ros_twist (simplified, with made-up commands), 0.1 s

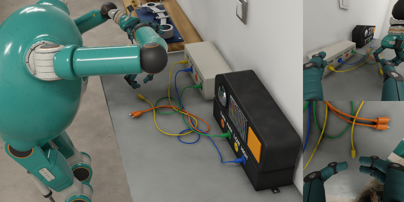R 356 3 70, -7 13 -99, -87 -49 0, 24, tips 0 -21 130, 12 20 131, -12 20 131. L 412 195 177, 64 -74 -22, -76 -65 -2, 126, tips 0 75 145, 12 -74 147, -12 -74 147. Base. Camera 249 -1658 1097, 7 83 -55, 99 -11 -4

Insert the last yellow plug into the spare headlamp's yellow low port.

right_twist: {linear: {x: 0.000, y: 0.000, z: -0.130}, angular: {x: 0.00, y: 0.00, z: 0.00}}
right_gripper: {position: 0.024}
right_thumb: {thumb_x: 0.000, thumb_y: 0.000, thumb_z: 0.000}
right_index: {index_x: 0.000, index_y: 0.000, index_z: 0.000}
right_middle: {middle_x: 0.000, middle_y: 0.000, middle_z: 0.000}
left_twist: {linear: {x: 0.000, y: 0.000, z: 0.000}, angular: {x: 0.00, y: 0.00, z: 0.00}}
left_gripper: {position: 0.126}
left_thumb: {thumb_x: 0.000, thumb_y: 0.000, thumb_z: 0.000}
left_index: {index_x: 0.000, index_y: 0.000, index_z: 0.000}
left_middle: {middle_x: 0.000, middle_y: 0.000, middle_z: 0.000}
cmd_vel: {linear: {x: 0.000, y: 0.000}, angular: {z: 0.00}}
